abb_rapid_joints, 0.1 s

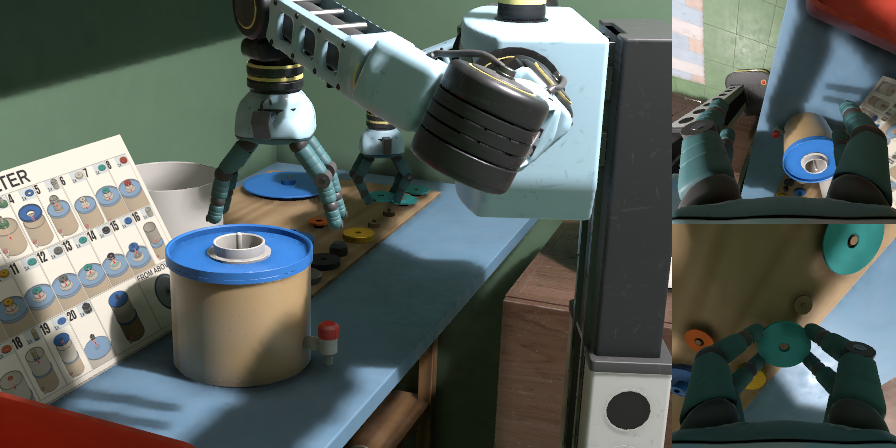R joints 83 116 -106 106 -94 67 -25, 243 -575 63, -1 -1 -100, -97 -26 1, 40, tips 19 -28 131, 19 28 131, -19 28 131, -19 -28 131. L joints 136 80 -113 132 -69 102 49, 329 283 297, 0 0 -100, 100 -5 0, 112, tips 18 66 131, 19 -66 131, -19 -66 131, -19 66 131. Torso joints 772. Base. Camera 182 1366 640, 7 -95 -31, -100 -8 1
T_ROB_R: MoveAbsJ [82.6,116.1,-106.3,105.7,-93.9,67.1,-25.0], vmax, fine, tool0;
T_ROB_R: g_MoveTo 39.8;
T_ROB_R: Set_thumb [18.8,-27.6,130.7];
T_ROB_R: Set_index [18.6,28.3,131.0];
T_ROB_R: Set_middle [-18.6,28.4,131.0];
T_ROB_R: Set_ring [-18.6,-28.0,130.8];
T_ROB_L: MoveAbsJ [136.4,80.4,-112.8,132.0,-68.8,102.0,49.3], vmax, fine, tool0;
T_ROB_L: g_MoveTo 111.7;
T_ROB_L: Set_thumb [18.3,65.9,130.7];
T_ROB_L: Set_index [18.6,-66.2,131.0];
T_ROB_L: Set_middle [-18.6,-66.2,131.1];
T_ROB_L: Set_ring [-18.6,65.9,131.2];
Set_torso [771.5];
Set_base [0.0,0.0,0.0];

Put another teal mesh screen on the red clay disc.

T_ROB_R: MoveAbsJ [83.5,114.4,-103.6,117.1,-97.0,71.7,-11.4], vmax, fine, tool0;
T_ROB_R: g_MoveTo 24.8;
T_ROB_R: Set_thumb [18.5,-19.7,129.1];
T_ROB_R: Set_index [18.6,15.8,128.3];
T_ROB_R: Set_middle [-18.6,16.2,128.3];
T_ROB_R: Set_ring [-18.6,-16.6,128.0];
T_ROB_L: MoveAbsJ [136.3,80.5,-112.8,132.1,-68.8,102.0,49.3], vmax, fine, tool0;
T_ROB_L: Set_index [18.6,-66.6,131.1];
T_ROB_L: Set_middle [-18.6,-65.9,131.2];
T_ROB_L: Set_ring [-18.6,66.2,131.5];
Set_base [-0.1,0.2,0.0];
